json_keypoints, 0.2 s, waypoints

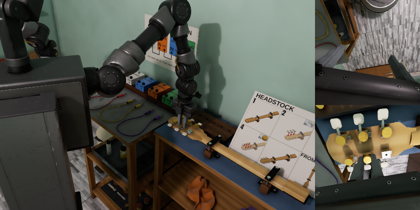R 164 -608 93, 0 0 -100, -87 -49 0, 18. L 454 -52 211, 0 0 -100, 0 100 0, 110. Base. Camera -745 -138 829, 79 -30 -53, -33 -94 3
{"right": {"points": [164.6, -608.3, 212.7, 180.8, -598.8, 92.7, 147.4, -617.7, 92.8]}, "left": {"points": [453.9, -51.8, 331.0, 453.7, 13.2, 211.1, 453.8, -116.8, 211.0]}, "base": [0.0, 0.0, 0.000]}

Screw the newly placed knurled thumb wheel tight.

{"right": {"points": [163.8, -608.1, 212.4, 178.5, -615.8, 92.4, 148.6, -599.6, 92.5]}, "left": {"points": [453.8, -51.5, 331.4, 453.6, 13.5, 211.4, 453.7, -116.5, 211.3]}, "base": [0.2, 0.1, 0.000]}
